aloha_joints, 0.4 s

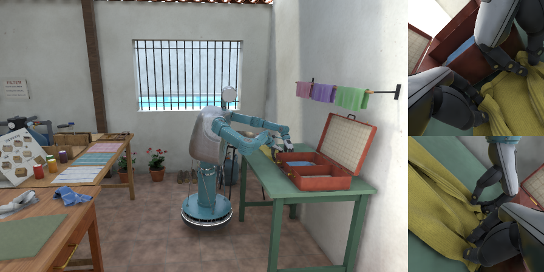R joints 85 53 -77 121 47 -70 56, 551 -182 18, 1 1 -100, 97 25 1, 7, tips 15 34 125, 22 55 127, 4 56 126. L joints 97 -9 -83 41 90 -53 -20, 643 -128 19, 0 -1 -100, -42 91 -1, 8, tips 15 -35 125, 21 -64 126, 4 -52 126. Torso joints 154. Base. Camera 249 -1935 682, -14 95 -27, 99 14 0
[1.693, -0.150, -1.450, 0.716, 1.569, -0.922, -0.344, 0.08, 0.015, -0.035, 0.125, 0.021, -0.064, 0.126, 0.004, -0.052, 0.126, 1.488, 0.933, -1.340, 2.104, 0.825, -1.216, 0.974, 0.07, 0.015, 0.034, 0.125, 0.022, 0.055, 0.127, 0.004, 0.056, 0.126, 0.154, 0.000, 0.000, 0.000]

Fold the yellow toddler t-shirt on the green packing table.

[1.689, -0.140, -1.455, 0.733, 1.564, -0.922, -0.336, 0.00, 0.015, -0.046, 0.125, 0.021, -0.062, 0.125, 0.004, -0.046, 0.126, 1.485, 0.928, -1.344, 2.097, 0.827, -1.216, 0.971, 0.00, 0.016, 0.041, 0.124, 0.021, 0.050, 0.125, 0.004, 0.052, 0.125, 0.153, 0.000, 0.000, 0.000]
